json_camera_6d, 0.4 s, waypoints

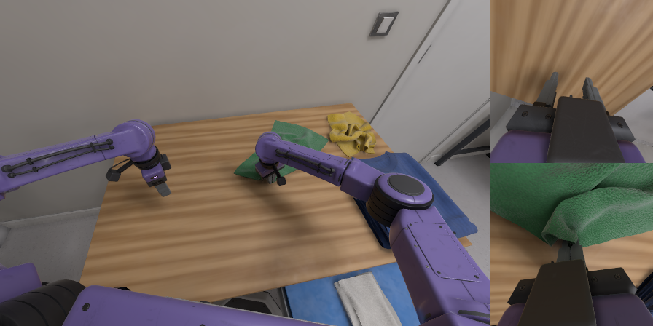R 101 63 779, 13 55 83, 85 -49 19, 6. L -257 70 626, 0 62 79, 45 70 -55, 50. Base. Head 8 52. Camera 1487, 0 -62 -79
{"right": {"position": [0.101, 0.063, 0.779], "rotation": [-0.513, -0.678, 0.526, 0.849, -0.493, 0.193], "gripper": 0.006}, "left": {"position": [-0.257, 0.070, 0.626], "rotation": [0.891, -0.357, 0.281, 0.454, 0.701, -0.549], "gripper": 0.050}, "base": [0.000, 0.000, 0.000], "head": [0.139, 0.908]}

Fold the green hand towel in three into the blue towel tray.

{"right": {"position": [0.105, 0.061, 0.768], "rotation": [-0.540, -0.665, 0.516, 0.832, -0.515, 0.208], "gripper": 0.006}, "left": {"position": [-0.238, 0.057, 0.636], "rotation": [0.938, -0.279, 0.205, 0.347, 0.742, -0.574], "gripper": 0.050}, "base": [0.000, 0.000, 0.001], "head": [0.138, 0.908]}
